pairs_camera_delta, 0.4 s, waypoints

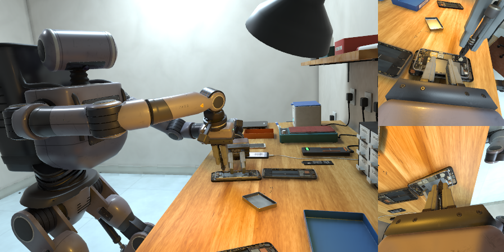R 105 106 853, 20 87 45, -94 3 35, 13. L 161 141 893, -6 64 -76, -99 7 14, 28. Camera 339, -9 -98 -18

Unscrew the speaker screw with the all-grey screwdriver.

R: position x=+6 y=+1 z=+1 rotation rx=-2.9 ry=-30.7 rz=-4.7 grip=-10 | L: position x=+1 y=+8 z=+1 rotation rx=+0.8 ry=-0.1 rz=+0.1
